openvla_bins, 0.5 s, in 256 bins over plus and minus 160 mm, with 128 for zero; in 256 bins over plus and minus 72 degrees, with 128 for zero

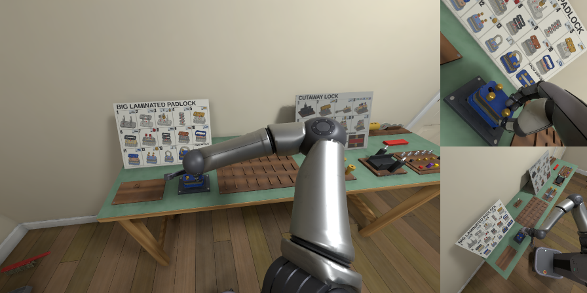R -90 114 587, -1 76 65, -12 -65 76, 20, tips 13 23 105, 20 55 106, 5 57 105, -8 34 54. Base. Head -32 40. Camera 542, 0 -77 -64

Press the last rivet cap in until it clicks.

128 112 130 127 128 128 62 128 128 128 128 128 128 129 126 128 128 128 128 128 128 128 128 128
